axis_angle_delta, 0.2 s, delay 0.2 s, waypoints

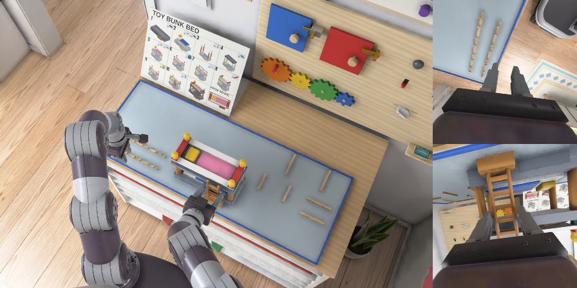R 434 100 824, 90 1 -43, -1 100 -1, 58. L 399 420 869, 0 0 -100, -97 -23 0, 30. Base. Camera 30 -145 2188, 38 21 -90, 47 -88 -1

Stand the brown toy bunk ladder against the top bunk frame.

right position: 0.0 0.0 10.0; rotation: 0.75 -0.40 0.52 0.4
left position: 0.0 0.0 0.0; rotation: 0.95 -0.31 -0.01 0.1
base: -0.1 -0.1 0.0
